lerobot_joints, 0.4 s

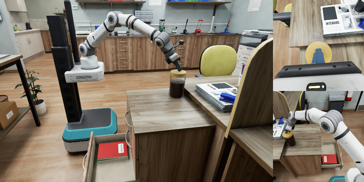R joints 43 51 63 33 45 117, 687 -464 665, 56 0 -83, 1 -100 0, 0. Torso joints 387. Camera 272 -1392 955, 13 90 -41, 99 -15 -1
{"j1.pos": 42.8, "j2.pos": 50.8, "j3.pos": 63.0, "j4.pos": 33.0, "j5.pos": 45.0, "j6.pos": 117.4, "grip.pos": 0, "t1.pos": 387.1}

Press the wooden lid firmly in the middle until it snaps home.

{"j1.pos": 44.9, "j2.pos": 46.3, "j3.pos": 70.1, "j4.pos": 41.1, "j5.pos": 43.0, "j6.pos": 109.1, "grip.pos": 36, "t1.pos": 386.2}
